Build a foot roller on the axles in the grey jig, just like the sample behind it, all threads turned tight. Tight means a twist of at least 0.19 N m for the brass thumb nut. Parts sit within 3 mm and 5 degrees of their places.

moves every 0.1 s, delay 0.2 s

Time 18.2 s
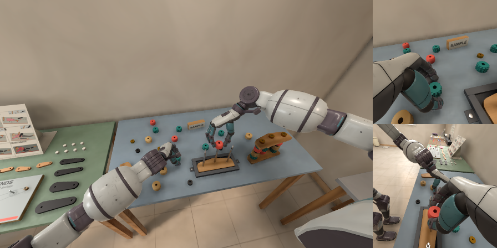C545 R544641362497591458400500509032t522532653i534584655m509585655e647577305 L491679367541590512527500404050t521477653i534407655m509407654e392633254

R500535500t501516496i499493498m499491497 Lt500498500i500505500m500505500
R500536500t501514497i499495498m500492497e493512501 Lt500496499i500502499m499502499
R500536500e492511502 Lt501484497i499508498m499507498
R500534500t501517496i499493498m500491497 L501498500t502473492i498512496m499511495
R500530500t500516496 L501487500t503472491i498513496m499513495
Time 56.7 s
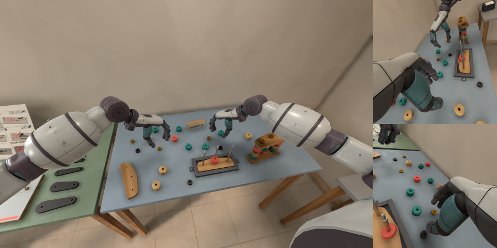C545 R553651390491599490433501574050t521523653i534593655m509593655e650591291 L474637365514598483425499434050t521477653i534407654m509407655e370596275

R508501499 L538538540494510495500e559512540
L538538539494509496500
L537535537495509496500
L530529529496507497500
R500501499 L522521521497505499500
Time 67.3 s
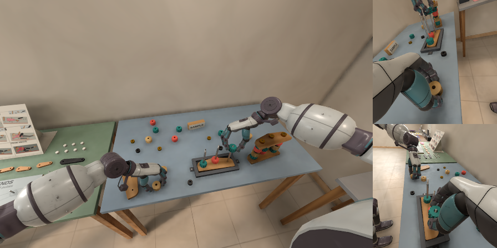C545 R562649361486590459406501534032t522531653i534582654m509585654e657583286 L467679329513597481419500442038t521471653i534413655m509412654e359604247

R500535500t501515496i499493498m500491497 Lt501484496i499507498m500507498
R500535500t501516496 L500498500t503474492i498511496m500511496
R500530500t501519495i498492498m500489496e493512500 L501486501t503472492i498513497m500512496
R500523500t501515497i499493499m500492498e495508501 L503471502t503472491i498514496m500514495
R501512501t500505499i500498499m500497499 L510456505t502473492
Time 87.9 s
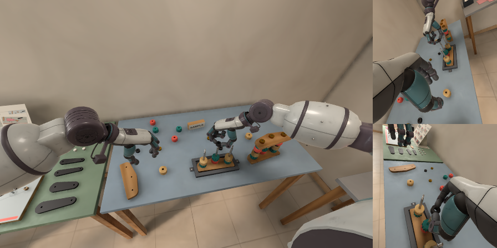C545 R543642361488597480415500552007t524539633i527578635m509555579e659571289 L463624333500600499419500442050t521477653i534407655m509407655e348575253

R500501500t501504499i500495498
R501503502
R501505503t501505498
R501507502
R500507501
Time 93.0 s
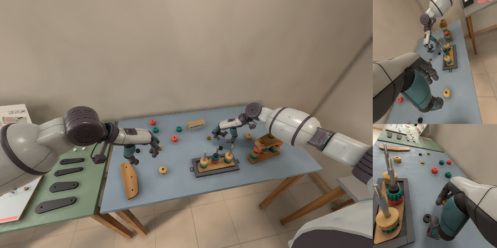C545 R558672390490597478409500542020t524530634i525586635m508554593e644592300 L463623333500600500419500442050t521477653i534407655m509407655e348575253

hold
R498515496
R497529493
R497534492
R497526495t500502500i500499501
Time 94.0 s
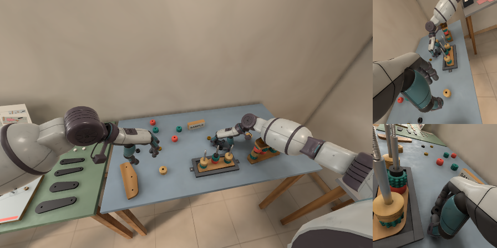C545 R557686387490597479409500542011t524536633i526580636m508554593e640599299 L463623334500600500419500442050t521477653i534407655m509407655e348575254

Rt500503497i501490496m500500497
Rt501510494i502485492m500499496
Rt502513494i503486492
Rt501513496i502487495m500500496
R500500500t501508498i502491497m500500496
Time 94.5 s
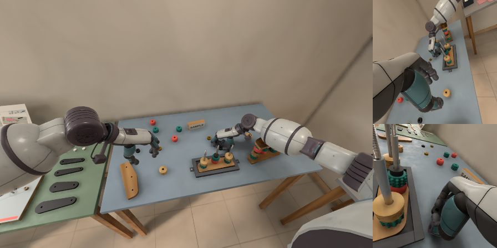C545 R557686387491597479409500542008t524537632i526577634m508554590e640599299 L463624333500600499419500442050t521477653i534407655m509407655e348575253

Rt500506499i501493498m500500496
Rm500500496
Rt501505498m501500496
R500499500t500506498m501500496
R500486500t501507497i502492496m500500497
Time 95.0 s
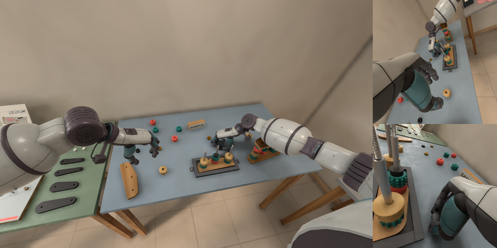C545 R557686387490597479409500542008t524537633i526577635m508554584e640599299 L463623333500600499419500442050t521477653i534407655m509407655e348575254

R500469500t500506498i501493497m500501497e510482501
R501450499t501504499i501495498e516473501
R501438497t500503499m500502498e518470499
R501434495t501504499e517470498
R501430494500499500500t501506498i501493497m500501500e516468498
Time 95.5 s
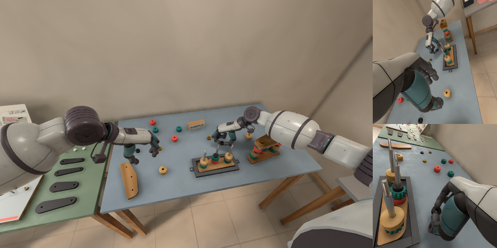C545 R557671387491597479409500542008t524537633i526577635m509555579e644592299 L463624334500600499419500442050t521477653i534407655m509407655e348575253

R503436484499498500500t501507498e519468493
R506448471499496500500t500508497i501492496e522468486
R508469456499495501500t501509497i502491496e525466477
R509488448499494501500
R508508456499495501500t501510497i502489495
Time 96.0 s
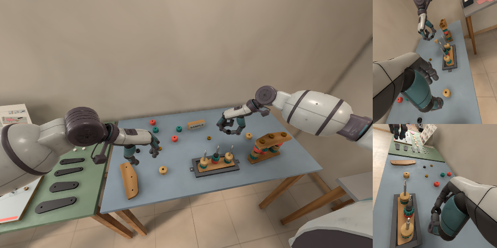C545 R559639377492598480408501539009t524537632i526576635m509556579e655575295 L463624333500600499419500442050t521477653i534407655m509407655e348575253

R505516474499497501500
R502513490t501508497i501491496
Rt501504499i501494498
Ri501495498
Rt500504499
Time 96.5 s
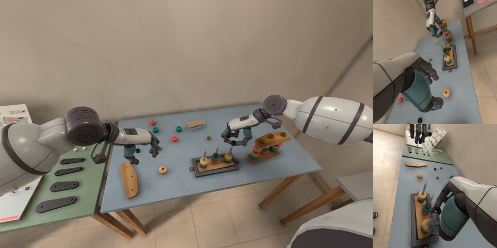C545 R561642362492597479406500533009t524537633i526576635m509556579e663565286 L462624334500600499419500442050t521477653i534407655m509407655e348575254

Rt500504499
R500503500
R500506502
R500507502
R500506501
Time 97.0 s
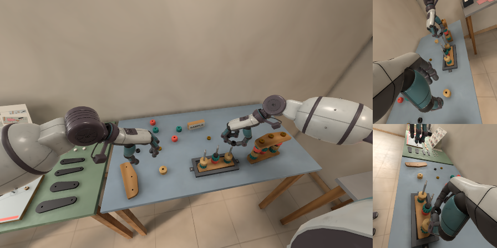C545 R561643362492597478406500533009t524537633i527576636m509556579e663566286 L462624334500600500419500442050t521477653i534407655m509407655e348575254

R500507500 L500500500
R500507500
R500505500
hold
hold
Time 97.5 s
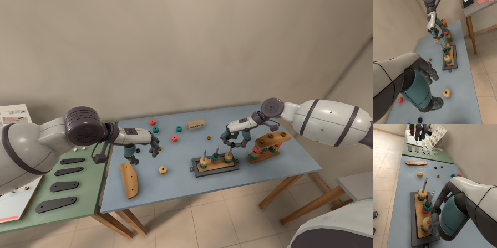C545 R561646363492597478406500533009t524537633i527576636m509556579e662568286 L462624334500600499419500442050t521477653i534407655m509407655e348575254

hold
R500511500
R500522500
R500529499
R501528500
R500528500
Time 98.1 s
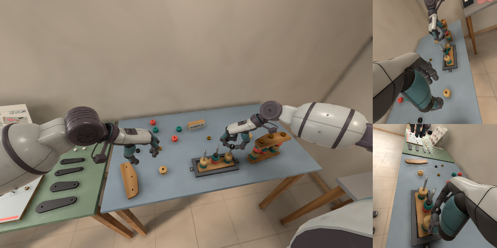C545 R561651363492597478406500533009t524537633i527576636m509556579e661570287 L463624334500600499419500442050t521477653i534407655m509407655e348575254

R500527500
R500523500
R500517500t501503499i501496498
R501509500t500501500i500499500
R500503499t500499500i500501500
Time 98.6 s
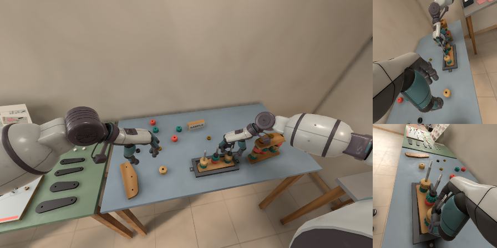C545 R561665363492597478406500533009t524537633i527576636m509556579e659578287 L462624334500600499419500442050t521477653i534407655m509407655e348575254

hold
Rt500499500i500501500
Rt500498500i500501500
Rt500496501i499503500
Rt500492502i499509500m500499504
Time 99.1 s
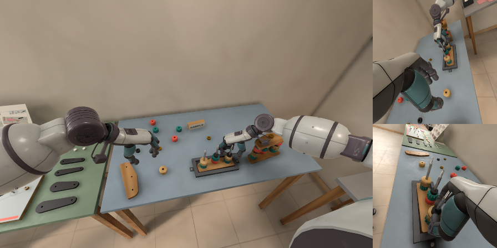C545 R561668363492597478406500533011t524536633i527578636m509556579e658579287 L462624334500600499419500442050t521477653i534407655m509407655e348575254

Ri499509500m500498509
Rt500494501i499508500m500498509
Rt499496500i499503500m500499509
Ri500499500
Rt500502500i500497500m500501504
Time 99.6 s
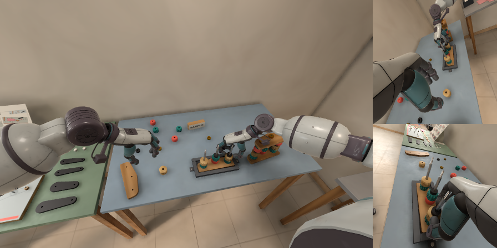C545 R561668363493597478406500533022t525529634i525587635m509554587e658579287 L463624334500600499419500442050t521477653i534407655m509407655e348575254

Rt500504500
R500498502t500504500
R503490509t500503500
R506481519t500500499i500501500e498495508
R505477530t500499500
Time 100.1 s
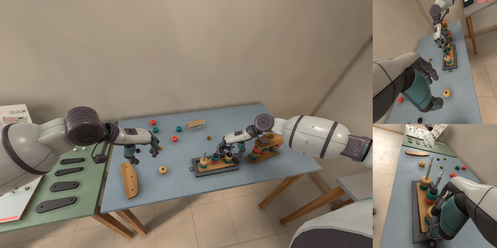C545 R561667363492597478406500533019t524530634i525585635m509555592e658579287 L462624334500600499419500442050t521477653i534407655m509407655e348575254

R498480535500499500500t500499500
R475487527500498500500
R453494515500497499500
R437498507500496499500
R430497505500496500500e464525531
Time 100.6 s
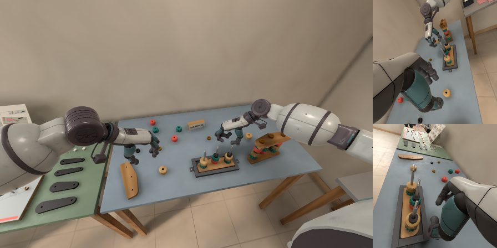C545 R556658377492597478405500531020t524530633i525586635m509555592e653582294 L462624334500600499419500442050t521477653i534407655m509407655e348575254

R428498504500497500500e460523532
R429498504501497500500e457522531
R430499504501496500500e454521530
R430499504500496500500e451519530
R429498505500497500500e448517529
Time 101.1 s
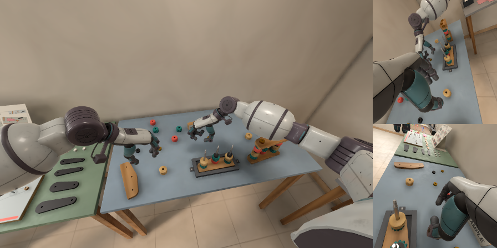C545 R520657380495597477403501525020t524530633i525586635m509555592e633595311 L463624334500600499419500442050t521477653i534407655m509407655e348575254

R429498505501497500500e446514527
R429498504501496501500e444511525
R430499504501496501500e442508523
R430499504501497500500
R430499504501497500500
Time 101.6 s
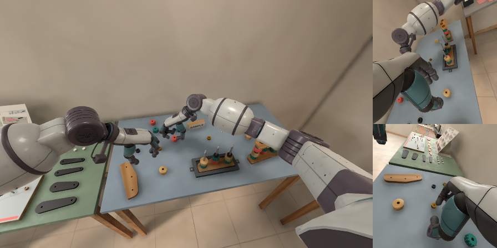C545 R482656383496597476402500518020t524530633i525586635m509555592e604604327 L463624334500600499419500442050t521477653i534407655m509407655e348575254

R430505504501496500500
R432512504501496501500
R439525504501497501500e439504505
R449536504501498500500
R463537503501499500500
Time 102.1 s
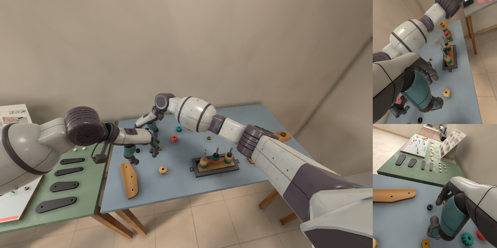C545 R445659385498597476401500511020t524530633i525586635m509555592e569606336 L463624334500600499419500442050t521477653i534407655m509407655e348575254

R476529502
R490517501501500501500
hold
hold
hold
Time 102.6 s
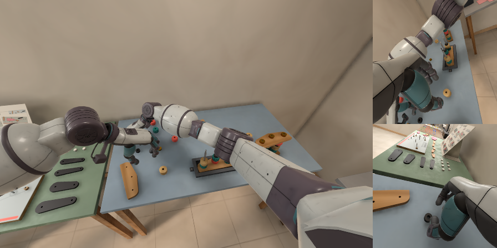C545 R430673386499597476400501508020t524530633i525586635m509555592e547608335 L463624334500600499419500442050t521477653i534407655m509407655e348575254

hold
hold
hold
R500501501
hold
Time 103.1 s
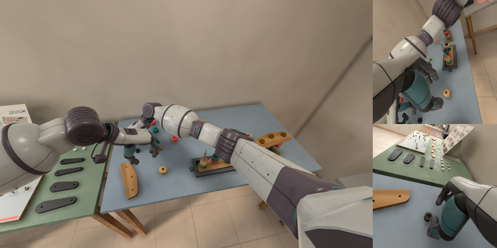C545 R430673386498597477400500509020t524530633i525586635m509555592e548609335 L463624334500600499419500442050t521477653i534407655m509407655e348575254

R499500500
hold
hold
R500515497
R500529494
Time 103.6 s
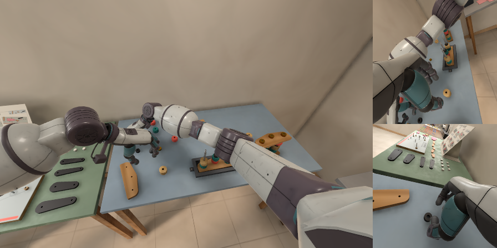C545 R430673386498597477400500509020t524530633i525586635m509555592e547609335 L463624334500600499419500442050t521477653i534407655m509407655e348575254

R500534492
R499525495t500502500i500498500
R499514497t500505500i500495500
R500506498t500509500
Rt500509500i501495500
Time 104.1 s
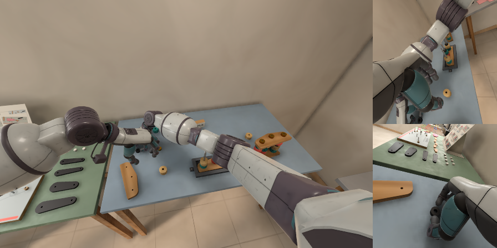C545 R430686384498597476400500509019t524531633i525585635m509555592e545613331 L463624334500600500419500442050t521477653i534407655m509407655e348575254

Rt500501500i501495500
Rt500494500i500499500
Rt501500498i501494497m500499498
Rt501509495i502489494m500499496
Rt502515494i503485492
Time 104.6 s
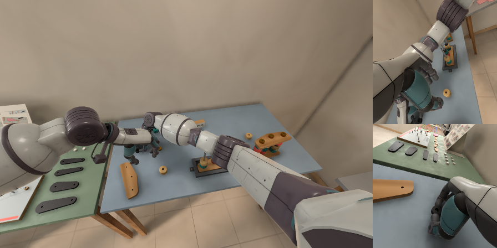C545 R430686384498597477400500509012t524535633i526579635m509555592e545614331 L463624334500600499419500442050t521477653i534407655m509407655e348575254

Ri502487494m500500496
Rt500512496i502487495m500500496
Rt499508498i501491497m500500496
Rt499505499i501493498m500500496
Rm500500496
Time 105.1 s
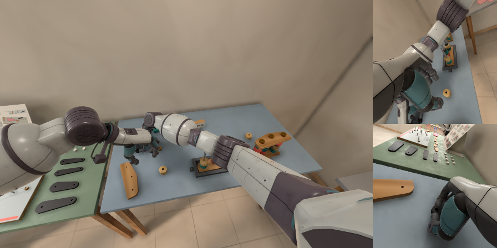C545 R430687384498597477400500509008t525537632i526577635m509554586e545614331 L463624334500600499419500442050t521477653i534407655m509407655e348575254

R500498500m500500496
R501487500e507494505
R504472499500501500500t500505498i501494497m500501497
R515457496500503500500
R529450492500505500500m500502498
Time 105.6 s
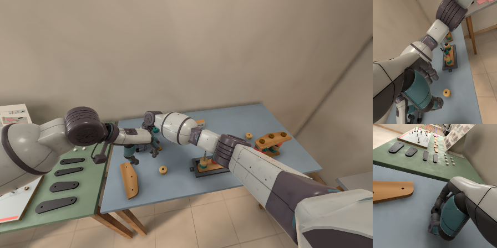C545 R431681383498597477400500509008t525537633i526577635m509554580e549612333 L463624334500600500419500442050t521477653i534407655m509407655e348575253

R538445490500506500500t500506498i501493497
R541445488499506500500t500508497i501491496e557486505
R543448487498507500500t500509496i502490495e557485502
R546452487498508500500t501511496i502489495e557486497
R552460486499509500500t501512495i503488494e561487491
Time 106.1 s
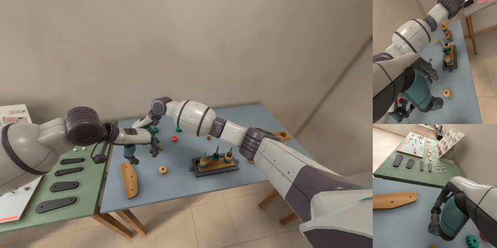C545 R447655379496598478402500519009t525537632i526577635m509556578e571608335 L462624334500600499419500442050t521477653i534407655m509407655e348575254

R559469484499510500500
R564481482498510500500t501513495i503486493
R566489481498511500500
R567496481499511500500
R567500481499511500500
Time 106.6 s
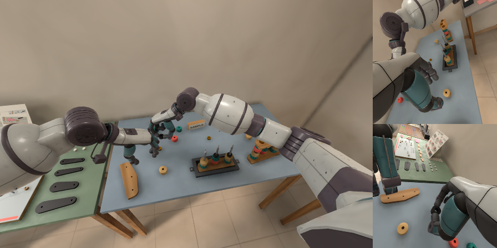C545 R476638370492597479407500536009t525537632i528577635m509556578e604601328 L463624334500600499419500442050t521477653i534407655m509407655e348575253

R567501481499511500500i501487494
R567500481499511500500e563467458 L501501502
R564500482499511499500 L504508513
R557502484499510499500t501512496 L508516526500498500500
R540510489499507500500 L513525541500497500500
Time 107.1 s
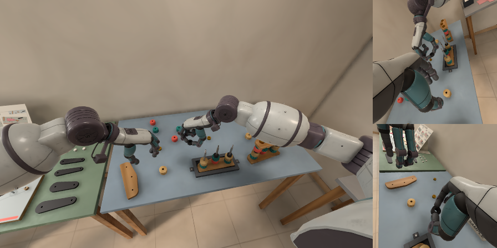C545 R512638360487597482417499555009t525537632i527577635m509556578e639590307 L463624335500600500419500442050t521477653i534407655m509407655e348575254

R523514495499504500500t500510497i501489495 L516530552500497500500
R509512499t500506498i500492497 L517533557500496500500e530518539
Rt500504499i500494498 L517533557501496501500
L518532556502496501500
L518533556502496500500
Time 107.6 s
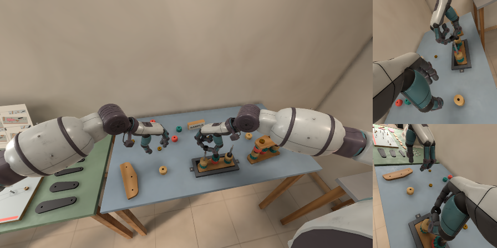C545 R527642355486597482422500563009t525537633i526577636m509556578e655578293 L471639358501600498422499437050t521477653i534407655m509407655e360584269

Ri501495497 L518533556501495500500
L518532556501495500500e540513533
Rt500504499 L518532556502496500500e542511532
L516531553502496500500e543510529
L513525542
